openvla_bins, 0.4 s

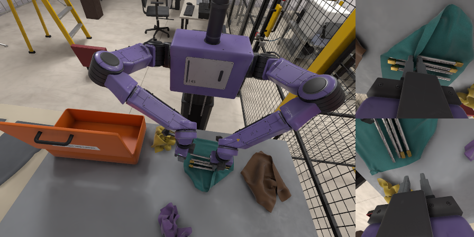R 21 173 752, -4 62 78, -31 74 -60, 29. L 193 244 816, -4 62 78, -99 -14 6, 12. Base. Camera 1657, 4 -62 -78

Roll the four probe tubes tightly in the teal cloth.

128 128 128 128 128 128 78 128 128 128 127 127 129 17 128 128 128
